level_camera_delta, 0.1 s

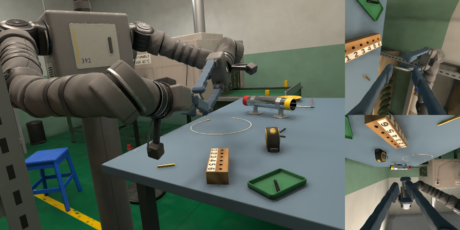R 49 111 563, 51 30 81, -86 14 49, 16. L 69 97 616, -46 45 -76, -25 -89 -38, 49. Camera 283, -2 21 98, 99 10 0

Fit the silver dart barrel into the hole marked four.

R503497505500500500500 L500500500500500500496
